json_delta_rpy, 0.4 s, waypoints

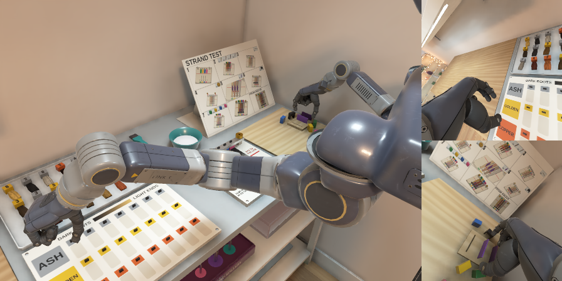R 511 -466 65, 0 0 -100, 100 3 0, 44, tips 15 6 124, 15 86 125, 6 44 74, -10 40 66, -22 39 60. L 457 524 165, 0 0 -100, -71 -70 0, 36, tips 16 -21 124, 24 -72 126, 6 -72 125, -10 -40 66, -22 -39 60. Base. Camera -43 627 692, 58 -59 -56, -70 -72 3

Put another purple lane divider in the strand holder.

{"right": {"position": {"x": 0.6, "y": -0.5, "z": -1.8}, "rotation": {"roll": -0.1, "pitch": 0.0, "yaw": -0.1}, "thumb": {"thumb_x": 0.0, "thumb_y": 0.1, "thumb_z": 0.0}, "index": {"index_x": 0.0, "index_y": 0.2, "index_z": 0.0}, "middle": {"middle_x": 0.0, "middle_y": 0.0, "middle_z": 0.1}, "ring": {"ring_x": 0.0, "ring_y": 0.0, "ring_z": 0.2}, "little": {"little_x": 0.8, "little_y": 0.4, "little_z": -0.4}}, "left": {"position": {"x": 0.0, "y": 0.1, "z": 0.0}, "grip": 0.38, "thumb": {"thumb_x": 0.0, "thumb_y": -0.1, "thumb_z": 0.0}, "index": {"index_x": 0.0, "index_y": 0.1, "index_z": 0.0}, "middle": {"middle_x": -0.2, "middle_y": -0.3, "middle_z": -0.1}, "ring": {"ring_x": -0.1, "ring_y": -0.3, "ring_z": -0.6}, "little": {"little_x": 0.7, "little_y": -0.6, "little_z": 0.0}}, "base": {"forward": -0.1, "left": 0.0, "turn_left": 0.0}}
